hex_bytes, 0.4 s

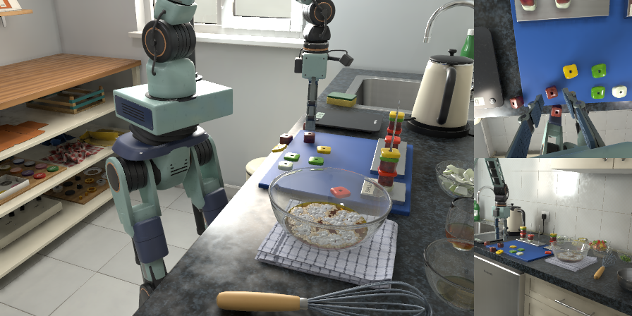R 203 363 1069, 1 100 -1, -18 -1 -98, 48. Base. Camera 442, 0 41 91, 100 0 0

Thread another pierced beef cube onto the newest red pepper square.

7E17EF826800800800A76800800800
